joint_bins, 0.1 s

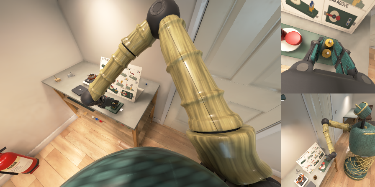R joints 121 -2 54 114 86 77 149, 620 95 75, 46 -38 -80, -63 -78 1, 37. Torso joints 584. Base. Camera 130 -16 635, 69 -14 -71, -20 -98 0

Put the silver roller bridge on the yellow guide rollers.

130 129 129 129 129 128 126 83 128 128 128 128
